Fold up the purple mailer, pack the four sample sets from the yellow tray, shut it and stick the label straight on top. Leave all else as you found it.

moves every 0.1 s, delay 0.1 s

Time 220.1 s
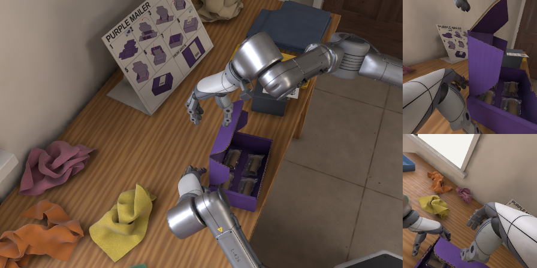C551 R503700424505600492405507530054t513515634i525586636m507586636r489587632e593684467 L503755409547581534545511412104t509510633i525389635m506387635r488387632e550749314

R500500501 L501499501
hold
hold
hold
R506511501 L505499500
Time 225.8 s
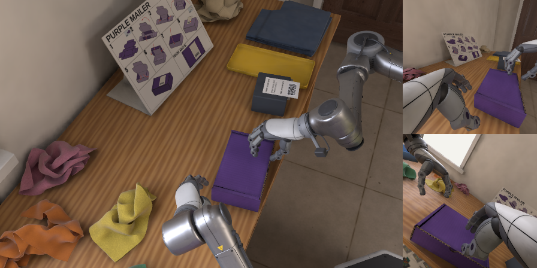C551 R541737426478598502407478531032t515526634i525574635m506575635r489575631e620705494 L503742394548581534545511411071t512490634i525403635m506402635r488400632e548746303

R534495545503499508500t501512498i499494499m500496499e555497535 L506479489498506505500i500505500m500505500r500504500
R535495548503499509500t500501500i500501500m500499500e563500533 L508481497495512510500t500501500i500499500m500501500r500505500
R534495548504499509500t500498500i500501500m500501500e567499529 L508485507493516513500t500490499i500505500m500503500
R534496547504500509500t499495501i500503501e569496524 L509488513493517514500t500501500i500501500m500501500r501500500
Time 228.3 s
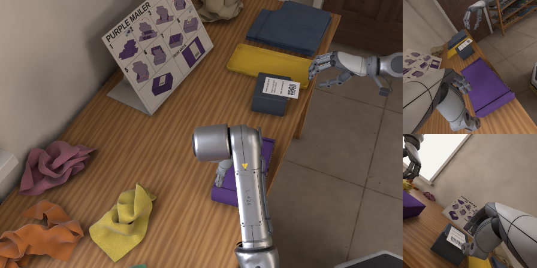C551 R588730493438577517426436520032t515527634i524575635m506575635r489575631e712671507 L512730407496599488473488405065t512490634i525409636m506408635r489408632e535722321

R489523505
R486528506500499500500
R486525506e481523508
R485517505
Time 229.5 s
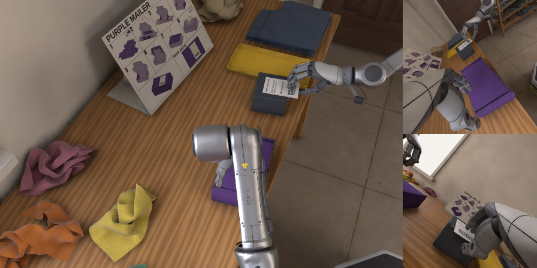C551 R575744498438577516426436519032t515527634i524575635m506575635r489575631e700686513 L512730407497599488473488405065t512490634i525409636m506408635r489408632e535722321

Rt501505500r500495500
Rt501504500i500495500m500495500r500495500
Rt501503500i500495500m500495500r500495500
Rt501503500i500495500m500495500r500495500
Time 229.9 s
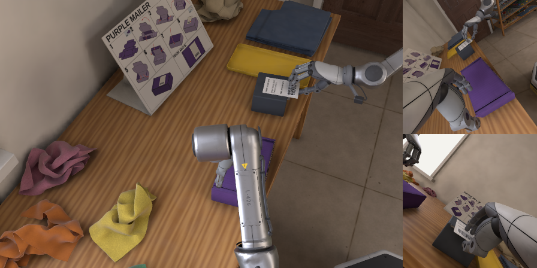C551 R575744498438577516426436519021t515532634i524569635m506570635r489569632e700686513 L512730407497599488473488405065t512490634i525409636m506408635r489408632e535722321

Rt501504500i500495500m500495500r500494500
Ri500495500m500495500r500494500
Rt501504500i500495500m500495500r500494500
Rt501504500i500494500m500495500r500494500
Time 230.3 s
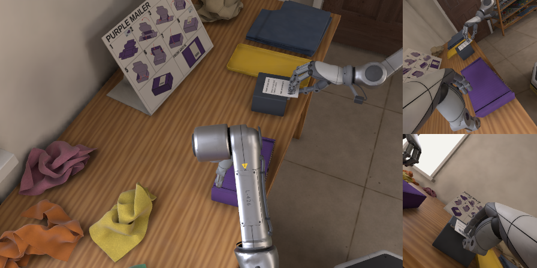C551 R575744498438577516426436519011t516536634i525563636m506563635r489562632e700686513 L512730407497599488473488405065t512490634i525409636m506408635r489408632e535722321

Ri500494500m500499500r500495500
Ri500499499m500500499
Rt501507498i499495498m500497499r500497500
Rt501508498m500497499r500498499
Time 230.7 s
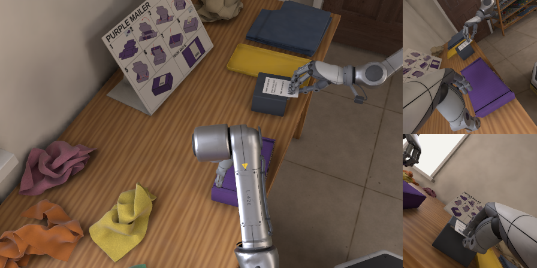C551 R575743498438577516426436519007t516537635i525559636m506561635r489556632e700686513 L512730407497599488473488405065t512490634i525409636m506408635r489408632e535722321

Ri499495498
Rt501508498r500497499
Rt501507498r500498499
R500499499t501507498
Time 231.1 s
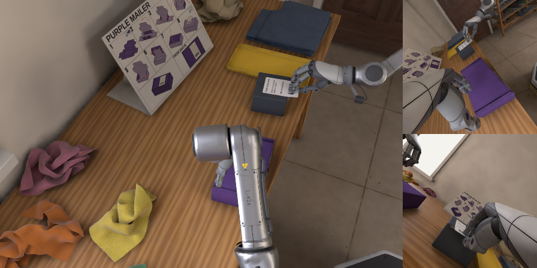C551 R575743498438577516426436519005t516538635i525558635m507560635r488555632e700686513 L512730407497599488473488405065t512490634i525409636m506408635r489408632e535722321

Rt500507498
Rt501508498i499496499m500496499
Rt501509497i499495498
R500499499t501510497i499494498m500496498
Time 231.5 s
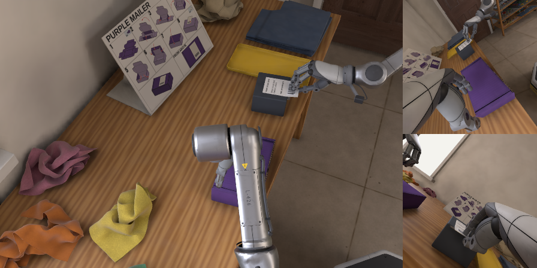C551 R575743498438577516426436519004t517539634i524558635m507560636r488555631e700685513 L512730407497599488473488405065t512490634i525409636m506408635r489408632e535722321

Rt501511497
Rt501511497i499493498m499495498r500498499
Rt501512496i499492497
R500500499t501513496i499491497m499495498r500497499
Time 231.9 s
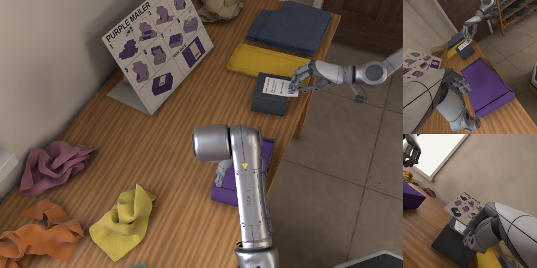C551 R575743498438576516426436519002t517540634i525557635m506559635r488555631e700685513 L512730407497599488473488405065t512490634i525409636m506408635r489408632e535722321

Rt501514495m500495498
Rt501515494i498491496m500494497
Rt500515495
R500500498t500514495
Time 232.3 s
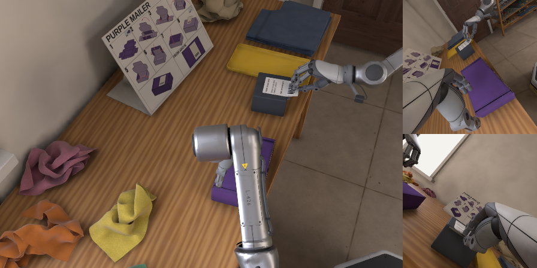C551 R575742498437576516426435519000t517541633i525557635m506559635r488555631e700685513 L512730407497599488473488405065t512490634i525409636m506408635r489408632e535722321

R501495498t500514495r500497499
R500489498t500513495
R500482498t500512496i498490496r501496498
R500477499t499511496
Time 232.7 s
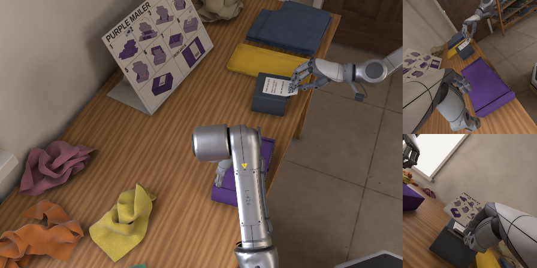C551 R575740498438577516426436519000t517543633i525557635m506557634r488553631e700684513 L512731407497599488473488405065t512490634i525409636m506408635r489408632e535722321

R499474499t499511496r500499500
R498472500t499511496r500501500
R498467499t499511497
R499462498t499510497
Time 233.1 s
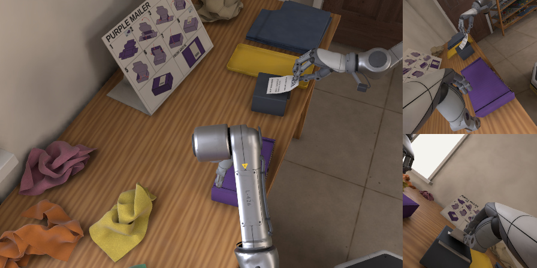C551 R574731498438577516426436519000t518544633i525555635m506557634r489552630e702679512 L512730406497599488473488405065t512490634i525409636m506408635r489408632e535722321

R499460496t498511496
R496464491500500501500t498511496i498491497e498486498
R490476479500501503500t498511496e486499504
R483489468501502505500t498511496i498490496m500495498r500501500e469514509
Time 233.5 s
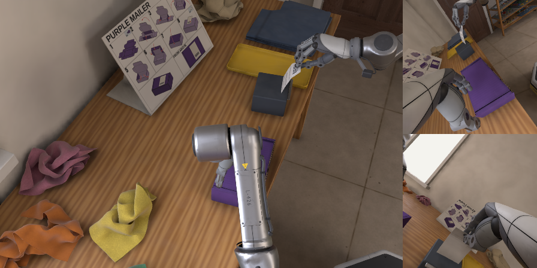C551 R573715496437576516426435520000t518544633i525555635m506557634r489552630e704672510 L512730406496599488473488405065t512490634i525409636m506408635r489408632e535722321

R477500458501503506500t498512496
R474505454500503507500t498512496
R473507451500502507500t498512495
R474506450500502507500t498512495r500501501e432540502
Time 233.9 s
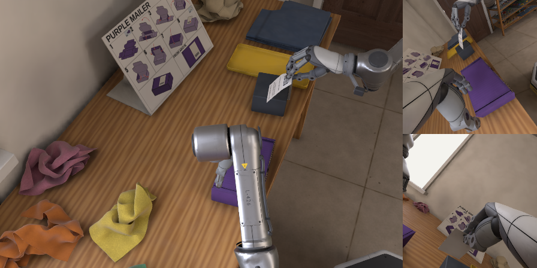C551 R563715480432571518433430522000t517544633i525555635m507557635r489553630e688681514 L512730407497599488473488405065t512490634i525409636m506408635r489408632e535722321

R473506449500503507500t498512495e428540495
R473507449500503507500t498512496e428541488
R473507450500502507500t498512496r500499500e431541481
R474507450500502507500t498512496e433538474
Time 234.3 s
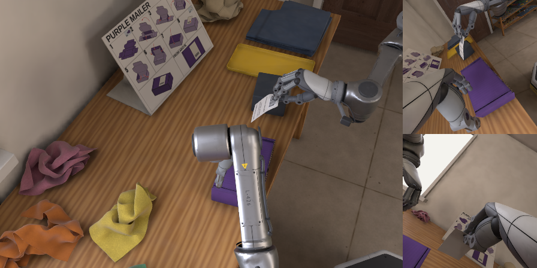C551 R551718460426564521440424525000t517543633i525554635m507557635r489554631e661697513 L512730407497599488473488405065t512490634i525409636m506408635r489408632e535722321

R473507451501503507500t497512495e436535470
R473507450500503507500t497512495r500499500e439532464
R473507450500502507500t497512495e444529460
R475506454500502506500t497512496e452525460
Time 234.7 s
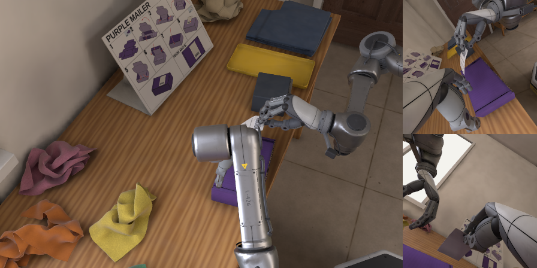C551 R539721440421557524449418527000t517543633i525554635m507557635r489553631e634712502 L512730406497599488473488405065t512490634i525409636m506408635r489408632e535722321

R485503470t497512496r500499500e471515473
R495500488500501502500t497512496e489505489
R501499499500500501500t497512495
Rt497512495r500499499
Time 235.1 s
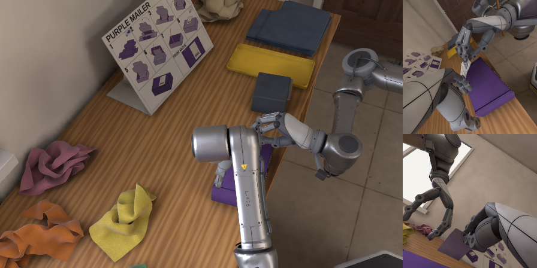C551 R533722430419553525453416527000t517543633i525554635m507557635r489552631e621718491 L512730406497599489473488405065t512490634i525409636m506408635r489408632e535722321

Rt497512495
Rt497512496
R501499500t497512496
R501500501t497512496r500501500
Rt496512496
